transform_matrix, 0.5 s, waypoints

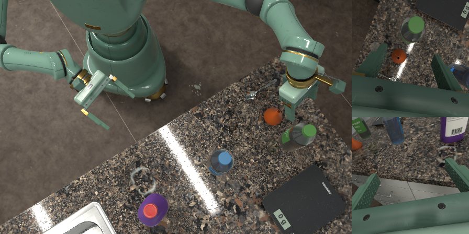R 484 215 138, 37 86 -36, 92 -40 -1, 110. L 389 709 252, 23 36 -90, 84 -55 0, 75. Camera 702 436 1125, -23 -5 -97, -22 98 0
right matrix: 0.155 0.915 0.372 0.484 0.325 -0.402 0.856 0.215 0.933 -0.012 -0.360 0.138; gripper: 0.110
left matrix: 0.496 0.836 0.233 0.389 0.756 -0.548 0.358 0.709 0.428 -0.001 -0.904 0.252; gripper: 0.075

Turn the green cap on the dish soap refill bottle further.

done
